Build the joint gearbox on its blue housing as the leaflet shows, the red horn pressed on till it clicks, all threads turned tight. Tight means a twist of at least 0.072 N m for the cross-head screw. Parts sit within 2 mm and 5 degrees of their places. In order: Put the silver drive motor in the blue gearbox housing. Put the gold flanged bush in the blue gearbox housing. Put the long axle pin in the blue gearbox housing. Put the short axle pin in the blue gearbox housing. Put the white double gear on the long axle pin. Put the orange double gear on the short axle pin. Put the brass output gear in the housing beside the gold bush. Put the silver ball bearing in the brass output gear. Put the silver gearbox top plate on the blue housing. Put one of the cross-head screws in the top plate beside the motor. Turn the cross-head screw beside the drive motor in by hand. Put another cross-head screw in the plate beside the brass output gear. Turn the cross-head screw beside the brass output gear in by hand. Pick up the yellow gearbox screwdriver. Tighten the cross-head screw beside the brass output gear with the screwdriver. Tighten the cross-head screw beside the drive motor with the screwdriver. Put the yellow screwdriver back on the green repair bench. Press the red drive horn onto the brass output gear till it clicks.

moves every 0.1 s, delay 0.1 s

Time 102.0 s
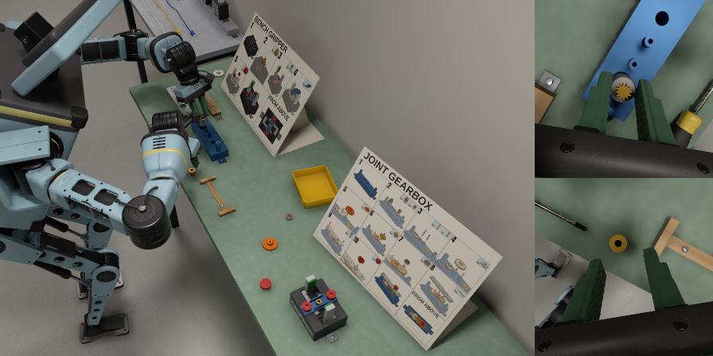C547 R437778519512595530593500462037e428732426 L442779569524595478433500426023e380754635

L500504500
L500504500
L500504500
hold
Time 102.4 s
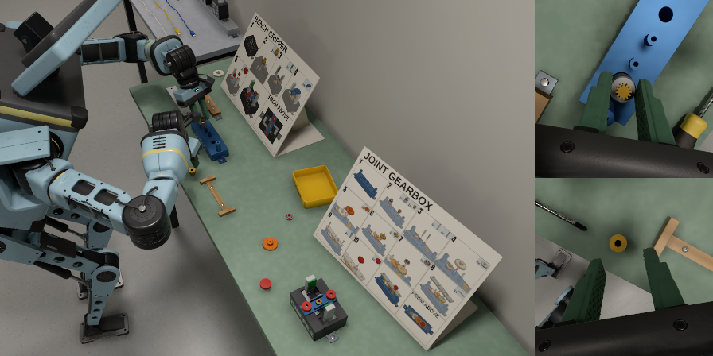C547 R437778519512595530593500462037e428732426 L442782569524594478433500426023e379756635

hold
hold
L500504500
L500509500
L500511500
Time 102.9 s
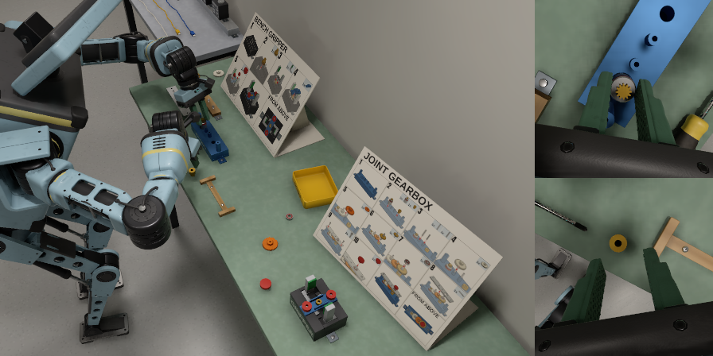C547 R437778519512595530593500462037e428732426 L442783569524595478433500426023e379756635

L500510500
L500506500
hold
L500502501500500500500
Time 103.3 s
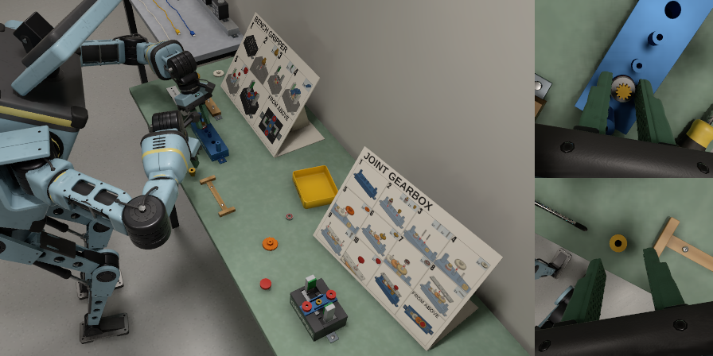C547 R437778519512595530593500462037e428732426 L442787569525594478433500426023e378758635

hold
L500502500500500500510
L500501500500500500508
L500499500
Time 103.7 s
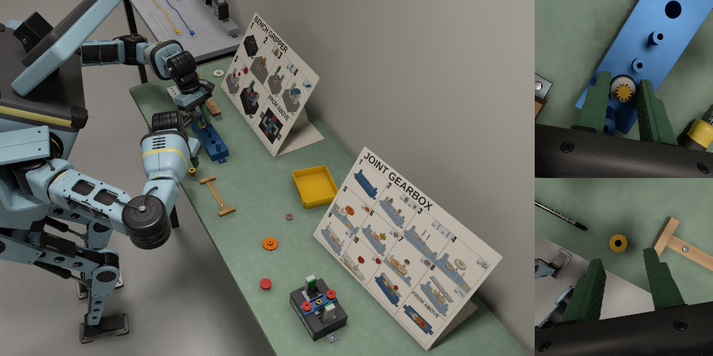C547 R437778519512595530593500462037e428732426 L442787570525594478433500426032e378758636

hold
hold
hold
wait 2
R503509506 L500489500
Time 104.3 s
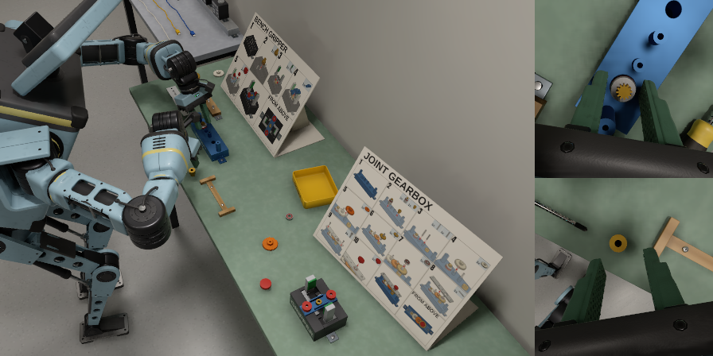C547 R437778519512595530593500462037e428732426 L442787570525594478433500426031e378758636

R505518511 L500478502500499500490
R505520511 L498473511500492500500
R504517508 L495475523500484500500
R502515506 L492482537500476500500
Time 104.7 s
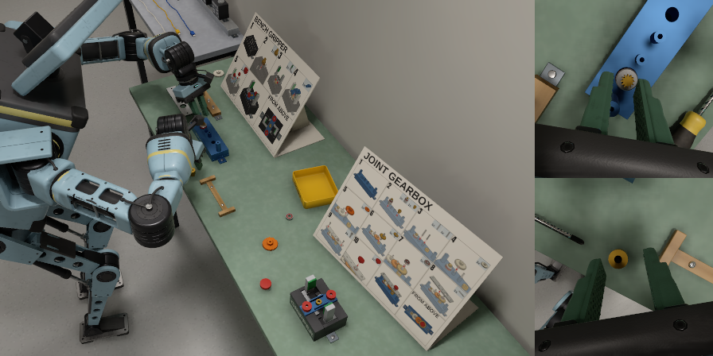C547 R439785523512595529593500462037e430735429 L441778573527594480439500421021e379755637

R502515505 L490490547500470500500
R501509503 L489496550500467500500
R500503501 L488498551500466500500
R500500500 L488498551500466500500
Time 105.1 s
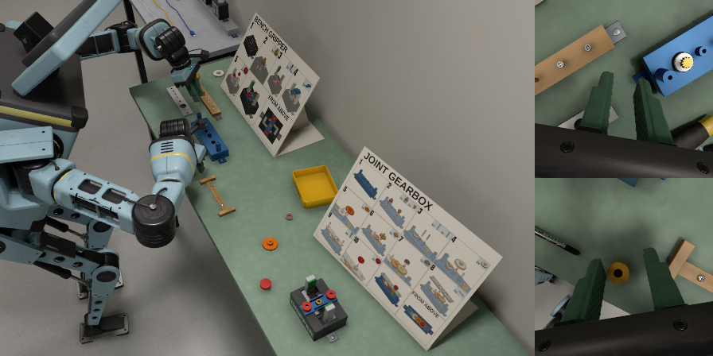C547 R439790525512595529593500462037e430738431 L437774592533594493479500402021e370752646

L488499551500466500500
L488500550501467500500
L489503547501469500500e479488517
L493507537500477499500e483489513
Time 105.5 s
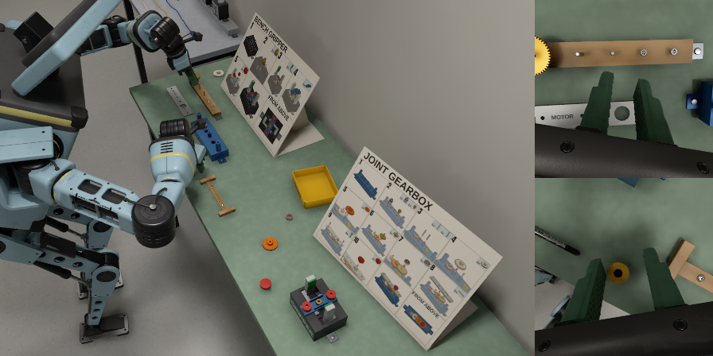C547 R439790525512595530593500462037e430738431 L432774614533594510529500404021e360752654

L497509525500485500500
L500507512500492500500
hold
L500500500
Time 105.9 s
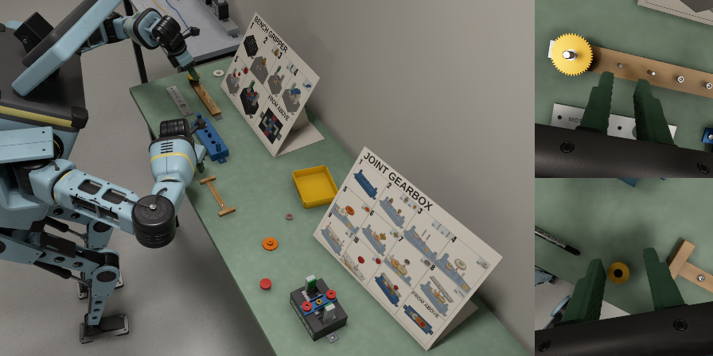C547 R439790525512595530593500462037e430738431 L431777623531594516547499412021e355750658

hold
R500500500500500500463
hold
hold
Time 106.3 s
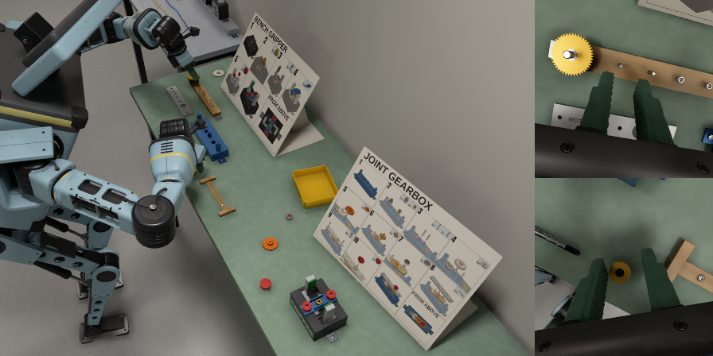C547 R439790525512595530593500462026e430738431 L430777623531594516547499412021e355750658

hold
R500498500
R500487501
R500476504500499500500
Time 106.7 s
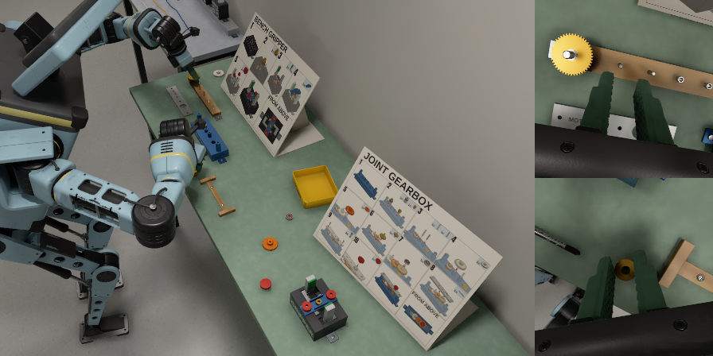C547 R439789525512595530593500462019e430738431 L430777623531594516547499412021e355750658

R499471516500497500500e508483517
R499472529500494500500e512483530
R503482541499492500500e514490541
R508493546500492500500e512496545
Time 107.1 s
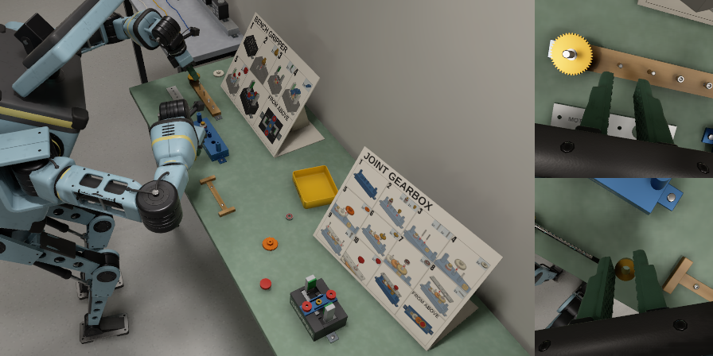C547 R439777533510595530595500468019e433732438 L430777623531594516547500412021e355750658

R519500543500493500500
R527503535501495500500
R524508524501497500500
R517512514501498499500
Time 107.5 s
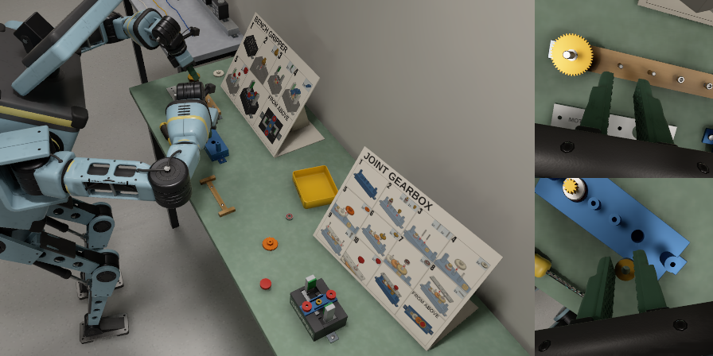C547 R447777550506595531597501477019e437732456 L430777623531594516547500412021e355750658

R509509506
hold
hold
hold
R502503502502500500500
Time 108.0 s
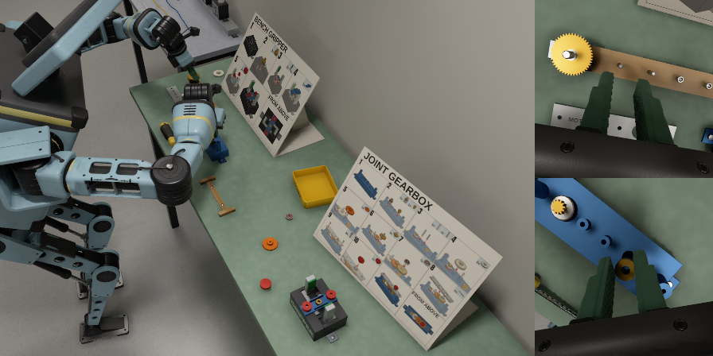C547 R451780553507595531598500478019e438734459 L430777623531594516547499412021e355750658

R504505505503500500500
R503505504
R501503502
R500504500
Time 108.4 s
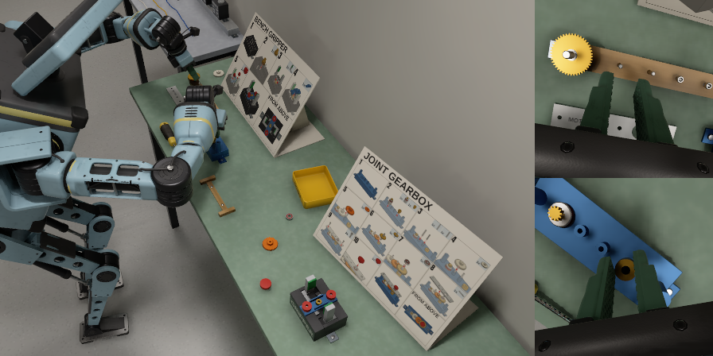C547 R452782554507594534598501478019e438735460 L430777623531594516547499412021e355750658

R500504500
hold
hold
hold
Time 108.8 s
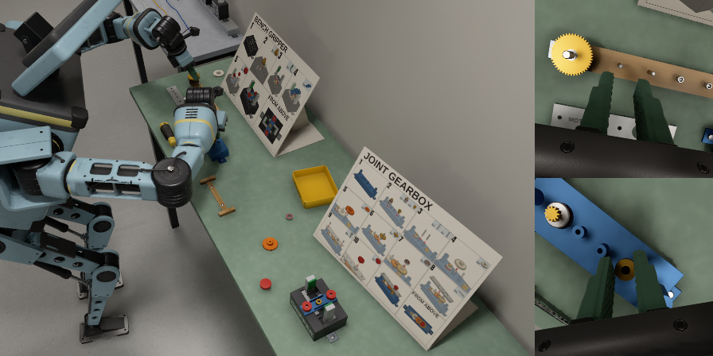C547 R452783554507594534598501478019e438736460 L430777623531594516547499412021e355750658

R500505500
R500509500
hold
R500502500501500499510
R500502500500500500509
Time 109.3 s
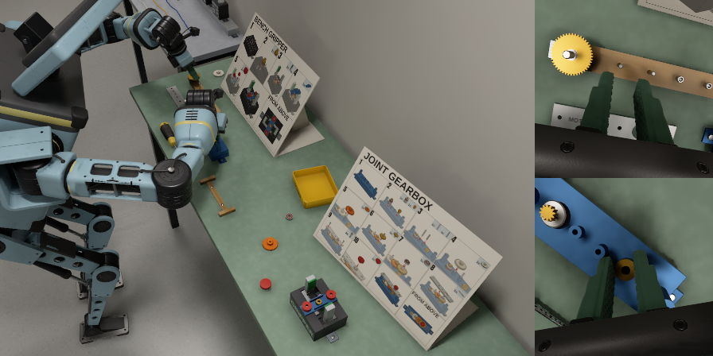C547 R452785554507594534598501478019e437737460 L430777623531594516547499412021e355750658

R500501500
R500499500500500500500
hold
hold
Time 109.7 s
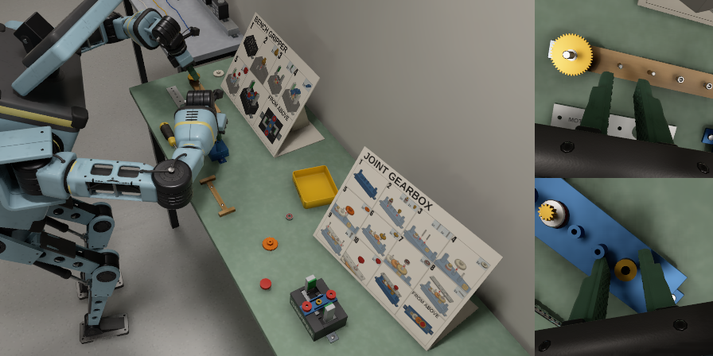C547 R452786554507594534598501478028e437737459 L430777623531594516547499412021e355750658

hold
R501488500 L500510502
R502476496500502500505 L501520504
R508473482500509500500 L503523505
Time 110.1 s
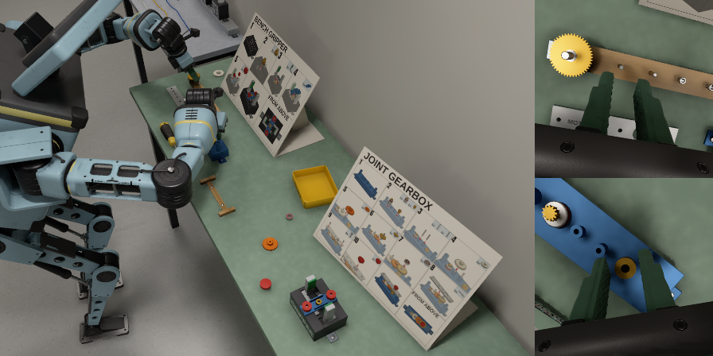C547 R452782554507594534598500478028e438736459 L431780624531594516547500412021e354750658

R514479466500516500500 L505520503
R519487455500521499500e494489463 L506518502
R520494451500523499500e491493459 L505517502
R520499450500523500500e489497460 L503511502
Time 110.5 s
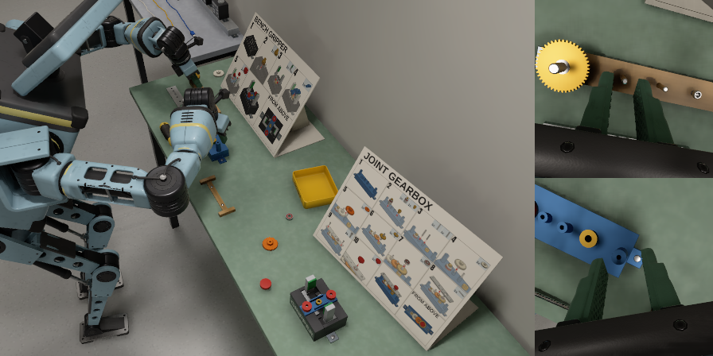C547 R458774539516594531589500455033e436731449 L433788625531594516547499412021e353754657

R521500450500523500500 L501504501501501500479
R521500450500523500500
R520500450500523500500 L500499500500500500500
R520500450500523499500
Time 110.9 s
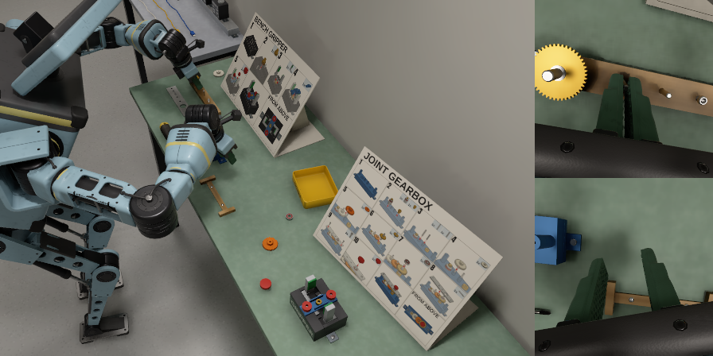C547 R467774517526593525568500427033e431731433 L433790625531594516546500411004e353755657

R520500450500523499500
R520500450500524499500e485497475
R520500449499524500500e486497478
R519499449499523500500e486498480
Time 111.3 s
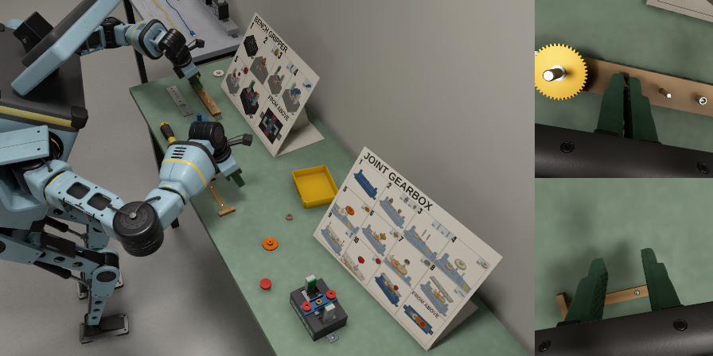C547 R476774496534593514539500408033e425731420 L433790625531594516547500412003e353755657

R519501449500523500500e486499481
R519500450500523499500
R519502450499523499500
R520504452500522499500
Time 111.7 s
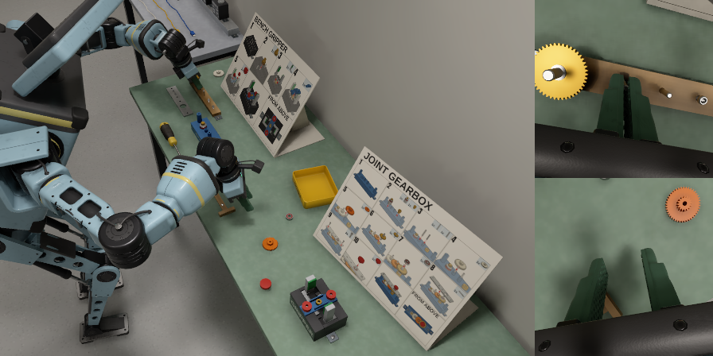C547 R485774474537593502505500400033e419730412 L433790625531594516547500412003e353755657

R520511456500520500500
R517517469500513500500
R513519483499507499500
R507512493
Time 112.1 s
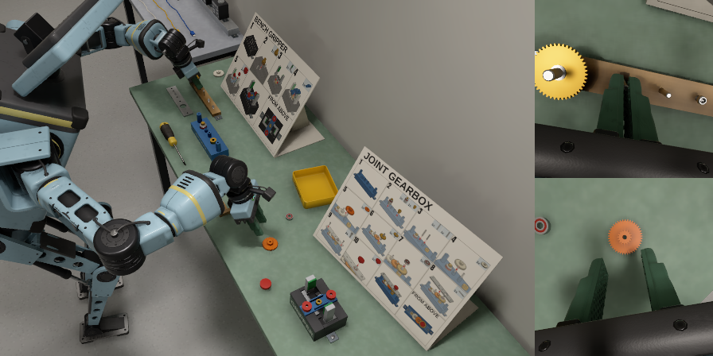C547 R492780458536593493481500402033e416732409 L433790625531594516547500412003e353755657

R502504499
R500500500500500500500 L500500500
hold
L500499500
L500494500
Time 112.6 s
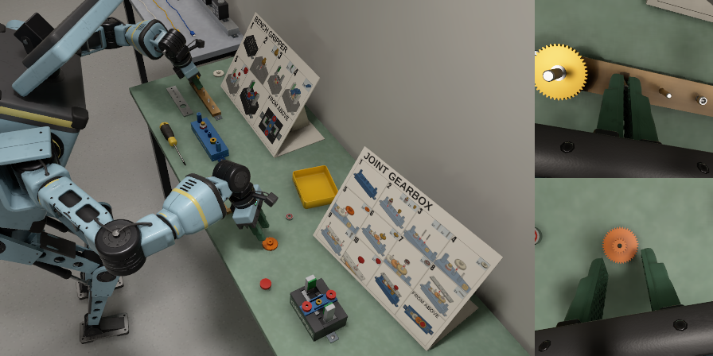C547 R494782457536593492479500402033e417733409 L433790625531594516547500412003e353755657

L500487500
L500480499
L502473496
L507468487500499500500
